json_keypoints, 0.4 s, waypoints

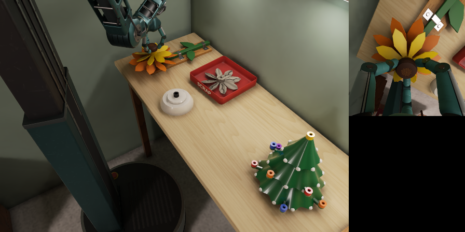R 245 387 116, 0 -1 -100, 41 -91 0, 42, tips 0 -29 151, 25 14 151, -26 15 152. Base. Camera 138 -679 805, 11 67 -73, 97 -23 -6
{"arm": {"points": [245.0, 387.7, 235.9, 232.2, 415.4, 115.8, 257.4, 358.6, 116.0], "thumb": [0.0, -29.4, 151.4], "index": [25.0, 14.4, 151.4], "middle": [-25.8, 14.9, 151.8]}, "base": [0.0, 0.0, 0.000]}

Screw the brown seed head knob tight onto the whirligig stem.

{"arm": {"points": [243.7, 387.7, 236.8, 248.8, 419.8, 116.9, 238.7, 356.4, 116.7], "thumb": [0.0, -30.5, 151.4], "index": [26.1, 14.5, 151.4], "middle": [-27.1, 16.1, 151.8]}}
